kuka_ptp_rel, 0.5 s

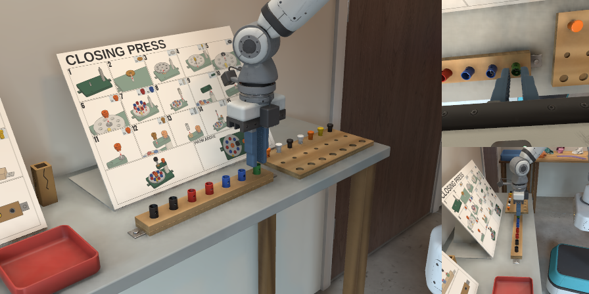R joints -39 28 105 0 46 26, 462 328 46, 0 1 -100, 22 -98 -1, 16. Torso joints 398. Camera -276 777 424, 83 -42 -38, -46 -89 -3

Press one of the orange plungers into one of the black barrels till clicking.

PTP_REL {A1 0.62, A2 -0.77, A3 -0.62, A4 0.00, A5 1.41, A6 2.14}
GRIP(22.1)
